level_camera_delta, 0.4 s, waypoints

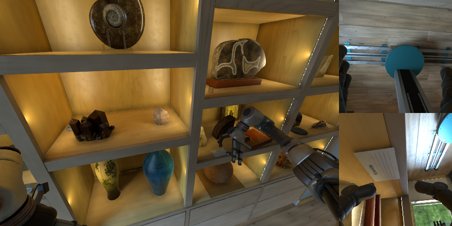R 294 508 588, -52 84 -14, 22 -2 -98, 50, tips 0 -35 130, 23 102 129, 0 33 132, -23 102 129. L -295 455 172, 8 99 7, 96 -9 28, 126, tips 0 76 145, 23 -74 147, 0 -74 147, -23 -74 147. Base. Camera 1470, 0 43 90, 100 0 0

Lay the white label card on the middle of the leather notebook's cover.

R494503513502495500501t500500500i500501499m500500499r500501499 L500500500
